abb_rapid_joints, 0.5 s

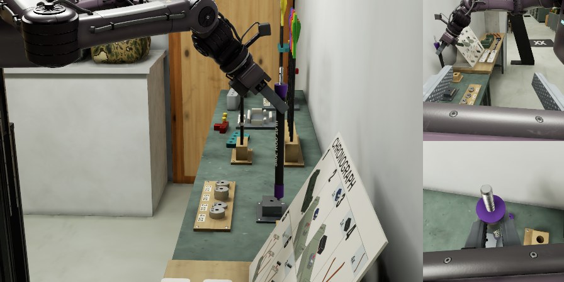R joints 64 64 -63 104 -52 -27 -76, 626 -270 264, 68 11 -72, 17 -99 0, 18. L joints -48 54 48 139 -50 52 -138, 297 156 382, 9 -99 -7, -99 -8 -14, 110. Torso joints 781. Base. Camera 478 -1564 583, 0 96 -29, 100 0 -1
T_ROB_R: MoveAbsJ [64.3,64.1,-63.4,104.0,-52.5,-26.6,-76.3], vmax, fine, tool0;
T_ROB_R: g_MoveTo 17.7;
T_ROB_L: MoveAbsJ [-48.4,53.8,47.9,139.2,-50.0,52.5,-138.2], vmax, fine, tool0;
T_ROB_L: g_MoveTo 110.0;
Set_torso [780.6];
Set_base [0.0,0.0,0.0];

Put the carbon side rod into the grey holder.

T_ROB_R: MoveAbsJ [65.4,62.9,-66.2,104.0,-50.5,-25.1,-78.7], vmax, fine, tool0;
T_ROB_R: g_MoveTo 0.0;
T_ROB_L: MoveAbsJ [-48.4,53.8,48.0,139.2,-50.0,52.5,-138.2], vmax, fine, tool0;
